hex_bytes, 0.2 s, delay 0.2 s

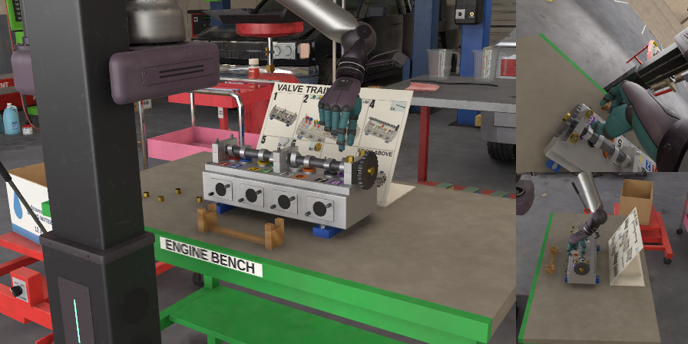R 178 300 1282, 0 100 0, -47 0 -88, 22, tips 15 21 124, 15 73 125, 7 43 73, -10 40 65, -21 38 58. Base. Camera 499, -1 27 96, 100 3 0

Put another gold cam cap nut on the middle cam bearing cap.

56B76279A8048044DFC3D8008008008008008008008008008008008007FE80D80A800800800
